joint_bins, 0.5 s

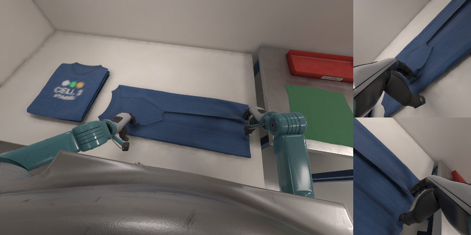R joints 3 16 -7 116 9 -78 13, 429 -249 28, -7 0 -100, 100 0 -7, 63, tips 15 8 125, 21 86 126, 4 86 126. L joints -8 56 -33 137 1 -69 61, 308 250 33, -3 0 -100, -100 -1 3, 63, tips 15 -8 124, 21 -86 125, 4 -86 125. Torso joints 330. Base. Camera 123 11 586, 45 8 -89, 18 -98 0

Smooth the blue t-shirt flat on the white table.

121 130 129 141 131 109 130 167 128 128 128 128 128 128 128 128 128 116 137 127 142 126 122 137 166 128 128 128 128 128 128 128 128 128 128 128 128 128
